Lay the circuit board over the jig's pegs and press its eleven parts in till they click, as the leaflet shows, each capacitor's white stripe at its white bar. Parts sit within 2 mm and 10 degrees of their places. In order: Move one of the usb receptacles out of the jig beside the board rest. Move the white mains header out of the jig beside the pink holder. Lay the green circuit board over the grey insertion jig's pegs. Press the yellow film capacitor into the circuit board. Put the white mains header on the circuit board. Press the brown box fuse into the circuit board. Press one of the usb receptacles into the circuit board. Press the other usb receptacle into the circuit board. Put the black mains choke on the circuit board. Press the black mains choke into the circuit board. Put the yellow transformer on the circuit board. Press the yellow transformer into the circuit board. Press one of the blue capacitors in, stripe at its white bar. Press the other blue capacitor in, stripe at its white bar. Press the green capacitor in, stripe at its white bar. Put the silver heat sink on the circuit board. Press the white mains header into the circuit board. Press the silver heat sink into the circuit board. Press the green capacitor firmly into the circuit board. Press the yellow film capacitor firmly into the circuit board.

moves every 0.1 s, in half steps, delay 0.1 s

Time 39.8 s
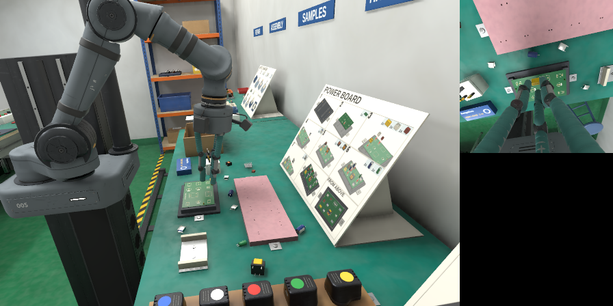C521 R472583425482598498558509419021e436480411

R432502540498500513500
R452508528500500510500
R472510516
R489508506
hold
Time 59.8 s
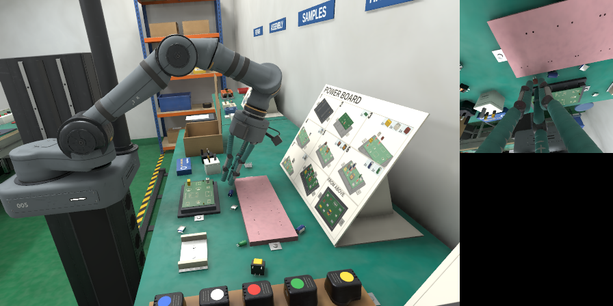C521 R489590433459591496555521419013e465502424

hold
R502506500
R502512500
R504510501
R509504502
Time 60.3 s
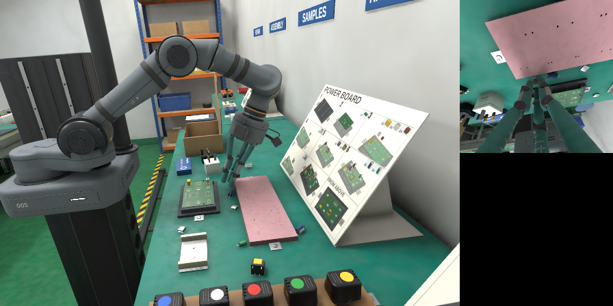C521 R489592433459591496554520419013e466503424

hold
hold
R502496500502500489500
R502494500502500481500
R504494499504500477500
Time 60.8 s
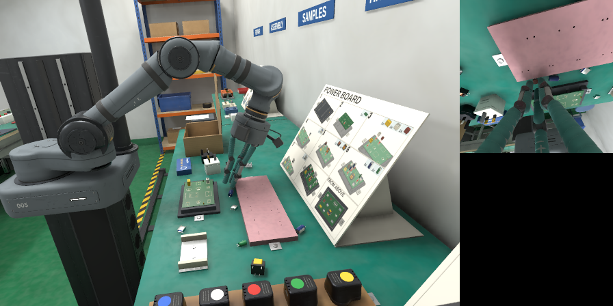C521 R490592433464593496555518419014e463499423

R506496499504500477500
R508496500503500475500
R506496501503500475500
R506498501504500477500
R506498501502500479500
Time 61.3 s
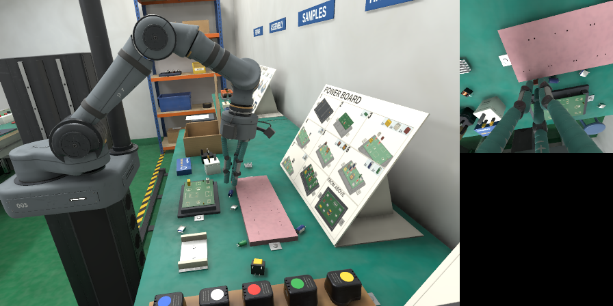C521 R491591433485599499558508419014e451489419

R504498499502500487500
hold
hold
R502500502500500500500
R500498502
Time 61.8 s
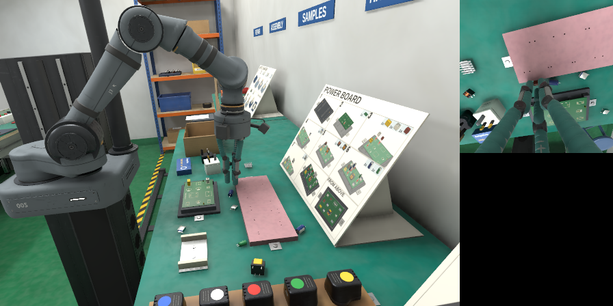C521 R492590433493600500559504419013e448487418

R498488500
R493476497500500500494
R469476490500500508500
R443482480499500516500
R432492476498500521500
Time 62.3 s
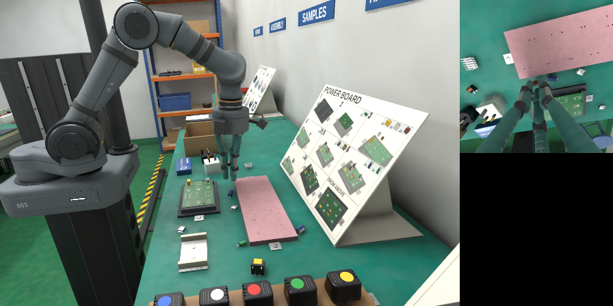C521 R488586432489599500559506419013e445484416

R432498476496500521500
R446500482498498519500
R463500489498498513500
R480500494500500508500
hold
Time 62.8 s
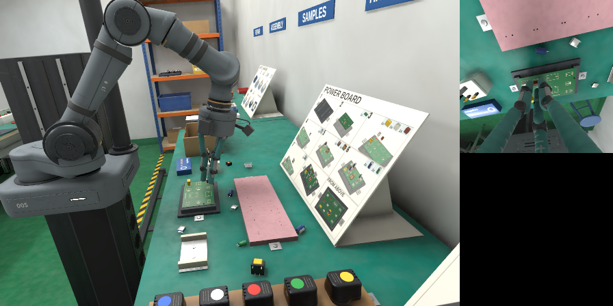C521 R474585427475597498558513420013e443483414

hold
hold
R500506500
R502510500498500500500
R502510500
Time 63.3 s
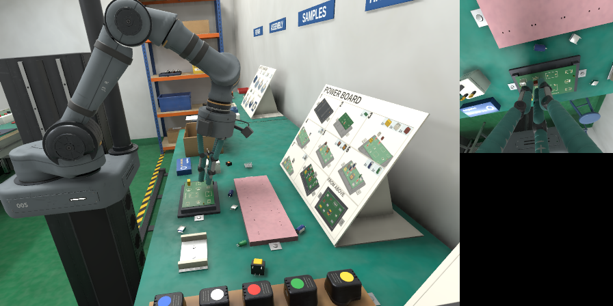C521 R473586427474597498558514419013e444484415

R502506502
R500506500
R500506500
hold
hold
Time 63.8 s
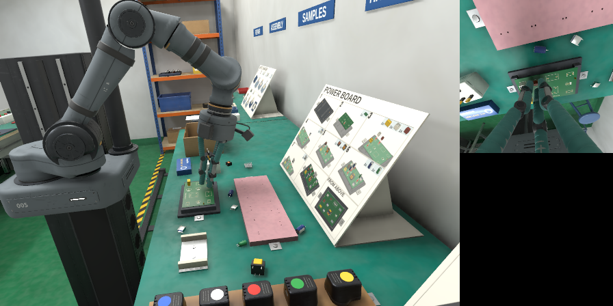C521 R474588427474597497558513419013e445485415

hold
R500506500502500498500
R500510500501500496500
R500514500
R500518500
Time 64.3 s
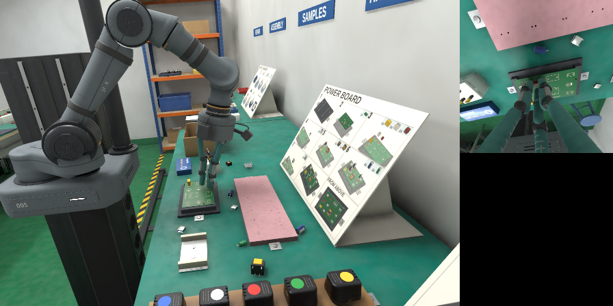C521 R474588427476597498558512419013e444484415

hold
hold
R500508500
R500502500
R500498500
R500496500
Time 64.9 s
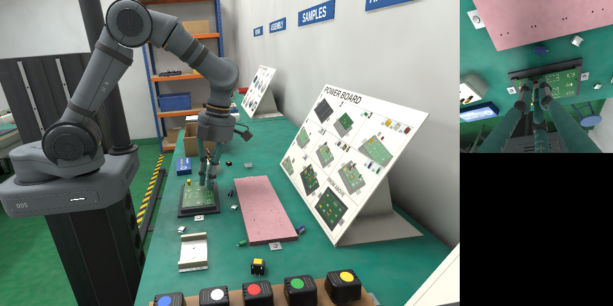C521 R474588427476597498558512419013e444484415

hold
R500498500
hold
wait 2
R500502498502500500510
R500502498502500500506
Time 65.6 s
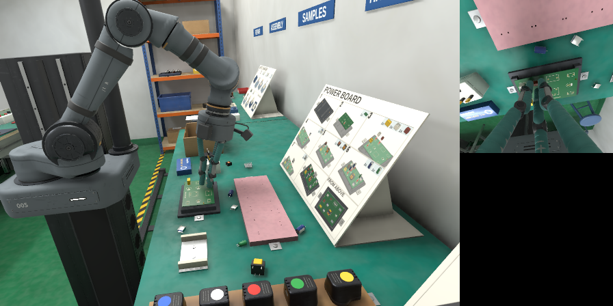C521 R474588427476597498558512419013e444484414

R500502500500500500500
hold
hold
R504500499
R506496499
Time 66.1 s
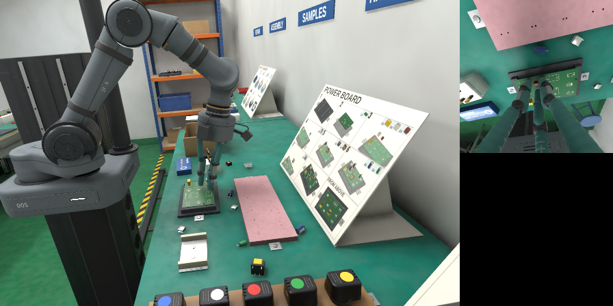C521 R474588427476597498558513419019e444484414

R506482499
R500468492502494498510
R489470463507472495500
R476480431511450492500
R471490412514436487500
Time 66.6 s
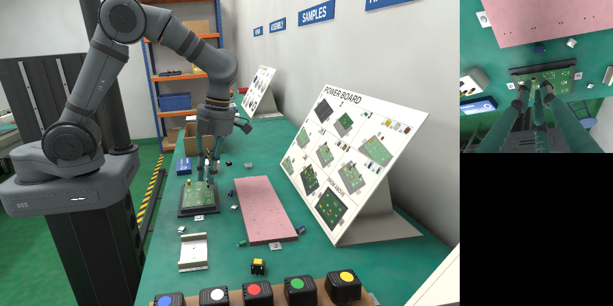C521 R473583422479598498569513429027e437480408

R470498406513428485500
R469500404511426486500
R469500404508426486500
R470500406506428487500
R471502412504432489500
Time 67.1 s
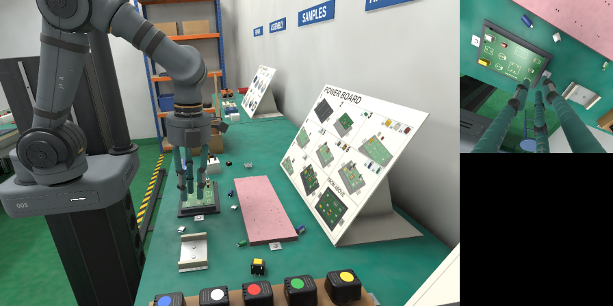C521 R465582397493600499599507488029e419474392

R476514431502446491500
R487526454501464494500
R493534477499482496500
R498532492
R500520500
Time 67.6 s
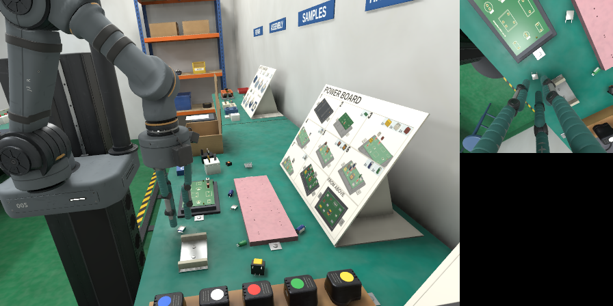C521 R460588383500600500597500524029e416475386

R500508500
hold
hold
R498508498500498500500
R496518499
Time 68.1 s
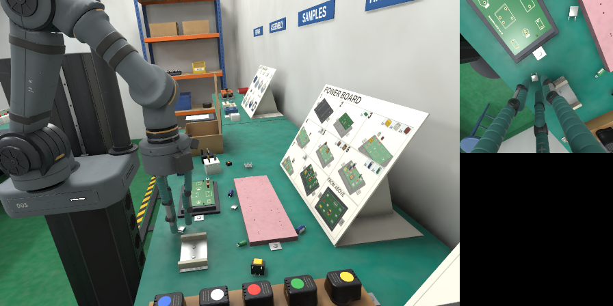C521 R460590383500600500597500524029e417475386

R498524498
R500522500
R500514500
hold
hold
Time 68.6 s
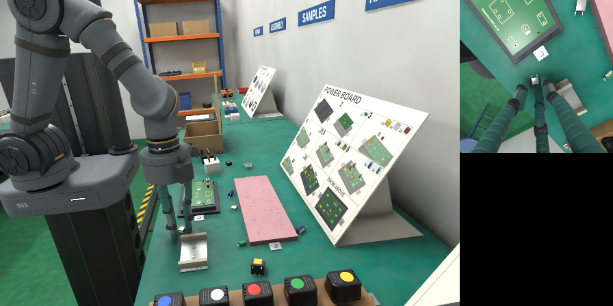C521 R460595383500600500597500524029e420477385

R500498500500500500487
hold
hold
hold
hold
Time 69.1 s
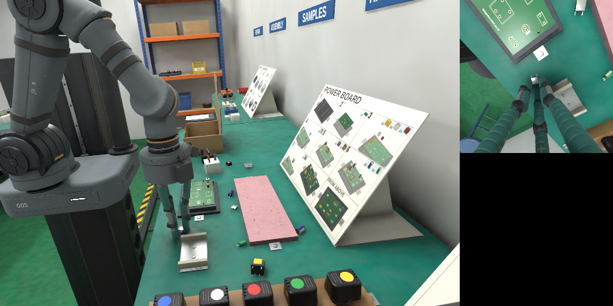C521 R460595383500600500597500524018e420477385

hold
R500482500500500500497
R503462504500504502500
R518454519497520507500
R538458537497540515500
R557474554494560522500
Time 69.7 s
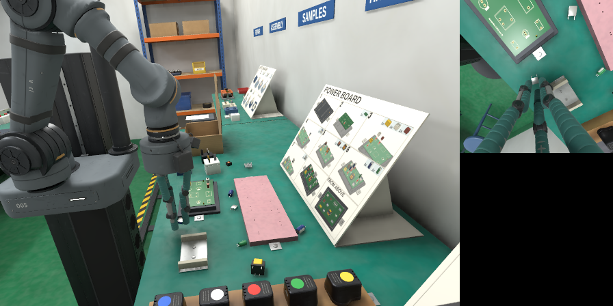C521 R462587385497600499599503515018e420476388

R565492563490572524500
R566502567485574525500
R568502568481574526500
R568502568478574525500
R566502565476570523500
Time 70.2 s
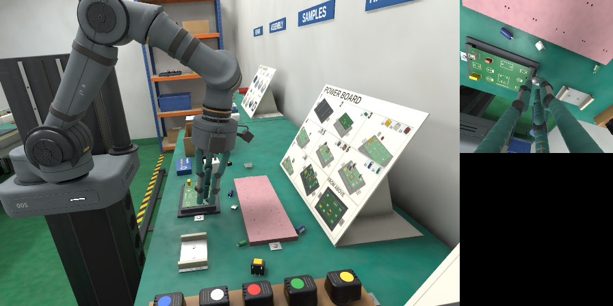C521 R479584402473596497584522451018e449488403

R553508555477558519500
R541516543480544512500
R523526524487526507500
R510530508
R502522500
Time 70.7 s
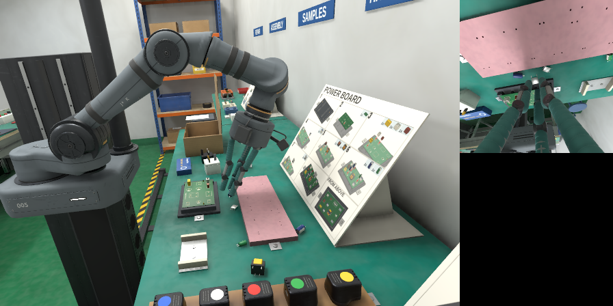C521 R490588413459591496555521419018e465502412

hold
hold
hold
R500506500
R500510500
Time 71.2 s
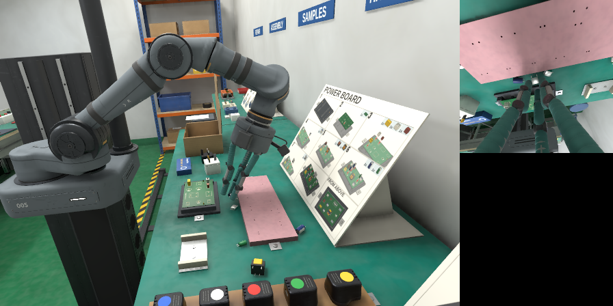C521 R490590413460591496555520419018e465502411

R504508501
R508502500
R506500501
R502500500500500498500
R504498501502500489500
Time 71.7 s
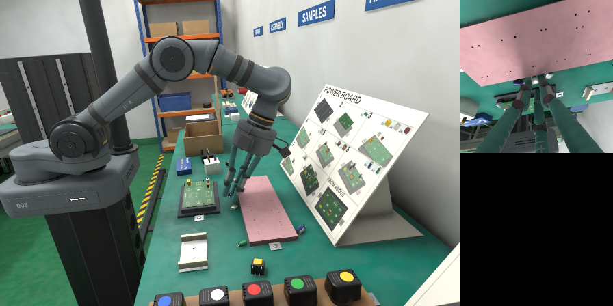C521 R491591413459591496555520419018e466503412

R504496501502500481500
R506492501504500477500
R506492501503500475500
R506494501503502475500
R506496499504502477500
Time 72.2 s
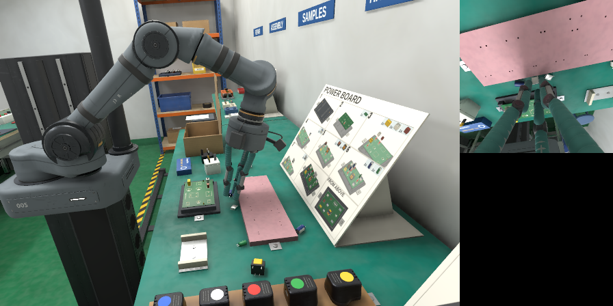C521 R492590413477597497558512419018e455492408

R506498499504500477500
R506498501502500479500
R504498501502500487500
hold
hold
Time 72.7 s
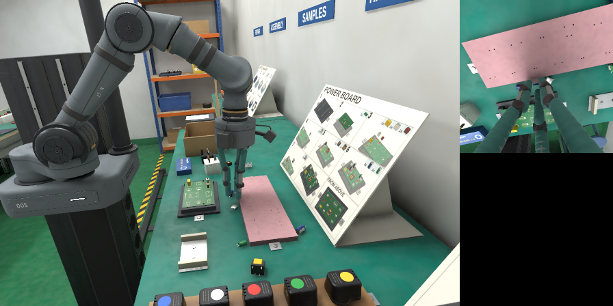C521 R493590413493600499559504419018e447487406

R500486500
R493472497500500500492
R468466490498500509500
R442472483496500519500
R431484479496500523500
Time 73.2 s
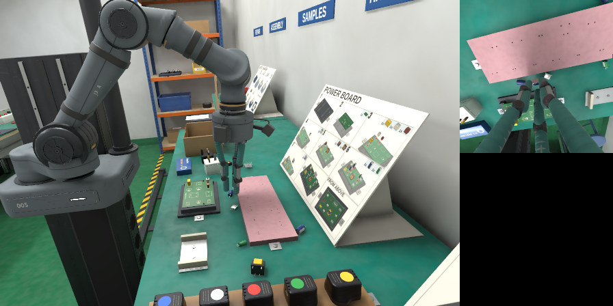C521 R489584412489599499559505419017e444484405

R431498479497500525500
R448508484496500521500
R468512490496500513500
R485508497
R496502499500500502500
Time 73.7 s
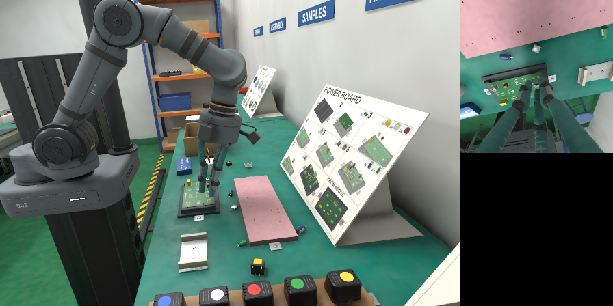C521 R475584408473596496557512419017e444484404

R500500500
hold
hold
hold
R500506500
R500510498
